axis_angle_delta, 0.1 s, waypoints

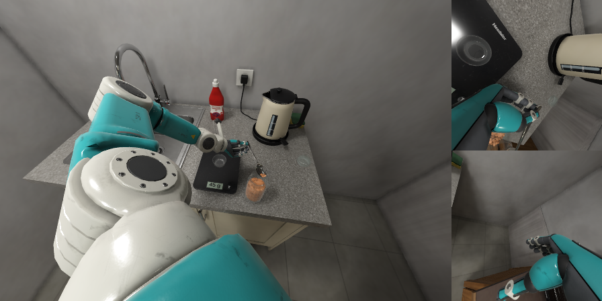R 358 -211 417, 0 0 -100, 100 -7 0, 63, tips 10 -8 81, 14 69 82, 3 70 83, -8 70 80, -19 69 68. L 334 307 158, 90 -44 -2, -9 -23 97, 0, tips 10 -26 82, 13 -34 83, 3 -34 82, -8 -30 79, -17 -30 72. Head 54 49. Camera 67 64 542, 38 52 -76, 80 -59 0

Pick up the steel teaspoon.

right position: 0.1 0.0 0.0
left position: -0.6 0.0 1.1; rotation: 1.00 0.09 0.00 5.3; gripper: 0.0; thumb: 0.1 -1.2 -0.5; index: -0.1 0.9 -0.4; middle: 0.0 0.4 -0.2; ring: 0.1 0.2 -0.1; little: 0.0 0.0 0.0
head: -1.0 0.1
